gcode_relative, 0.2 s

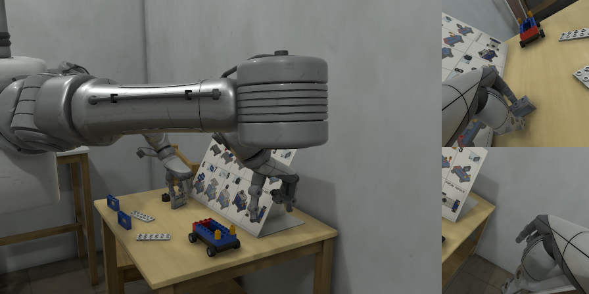R 522 -286 195, 2 9 -100, 99 -14 0, 56, tips 11 2 134, 16 100 136, 7 47 80, -11 43 71. L 607 268 27, 0 0 -100, -33 94 0, 14, tips 15 -30 134, 16 -73 135, 7 -47 80, -11 -44 71. Base. Camera -83 -928 566, 57 78 -25, 81 -59 0

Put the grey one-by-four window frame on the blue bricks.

T1 G91 G1 X0.0 Y0.0 Z0.0 A0.0 B0.0 C0.0 S55.3
T2 G91 G1 X-0.2 Y0.2 Z-2.9 A0.0 B0.0 C0.0 S8.8
T2 M100 (thumb) 0.4 -2.5 0.0
T2 M100 (index) 0.2 3.3 0.1
